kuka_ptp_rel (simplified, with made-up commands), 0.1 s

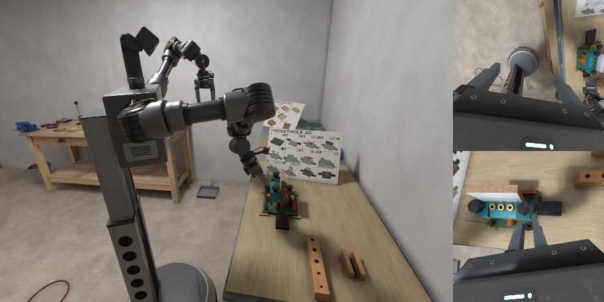R joints 100 16 -125 118 -69 -36 22, 535 -182 185, 52 -10 -85, -19 -98 0, 18. L joints 149 41 -111 133 -74 44 -145, 359 261 488, 1 0 -100, 57 -82 0, 110. Torso joints 886. Base. Camera 189 -998 691, 20 91 -37, 97 -23 -5

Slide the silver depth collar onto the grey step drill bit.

R: PTP_REL {A1 -0.28, A2 -0.12, A3 -0.09, A4 -0.09, A5 0.03, A6 -0.27, A7 0.09}
R: GRIP(0.0)
L: PTP_REL {A1 0.02, A2 -0.03, A3 0.04, A4 0.03, A5 0.03, A6 0.03, A7 0.08}
